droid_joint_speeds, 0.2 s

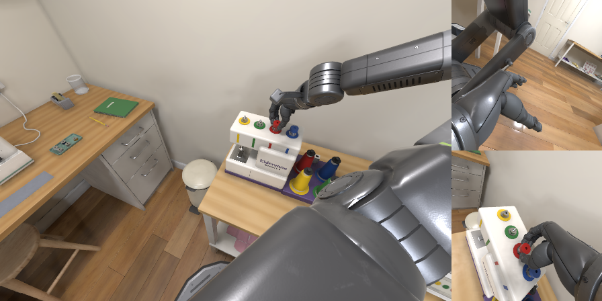R joints 22 125 -43 132 63 -35 72, 314 -465 1024, 0 0 -100, 92 -39 0, 18, tips 14 32 124, 24 65 125, 6 65 125, -10 40 64, -21 40 58. L joints -2 18 -26 31 41 -94 -107, -83 334 539, -77 44 -47, 51 86 -3, 96, tips 15 12 123, 21 -106 124, 4 -106 125, -13 -107 122, -28 -104 102. Torso joints 331. Base. Head -37 49. Camera 58 -48 1419, 51 -40 -76, -61 -80 1

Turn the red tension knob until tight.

[-0.54, -0.57, 1.04, 0.11, -0.03, -1.98, 1.79, 0.97, 0.001, 0.004, -0.001, 0.000, -0.009, -0.001, -0.001, -0.006, 0.002, 0.000, 0.000, -0.013, -0.001, -0.003, -0.008, 0.02, -0.01, 0.00, -0.04, 0.00, 0.01, -0.01, 0.00, 0.000, 0.000, 0.000, 0.000, 0.000, 0.000, 0.000, 0.000, 0.000, 0.000, 0.000, 0.000, 0.000, 0.000, 0.000, 0.002, 0.000, 0.000, 0.00, 0.00, 0.00]
